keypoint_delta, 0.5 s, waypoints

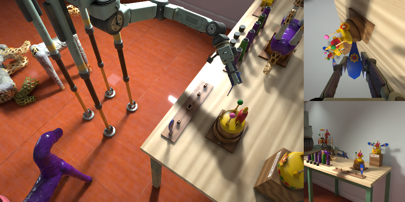R 346 728 576, 29 39 -87, 37 79 48, 35. Base. Camera 882, -2 84 55, 100 2 0

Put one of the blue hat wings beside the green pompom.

R555519474493433495467444459
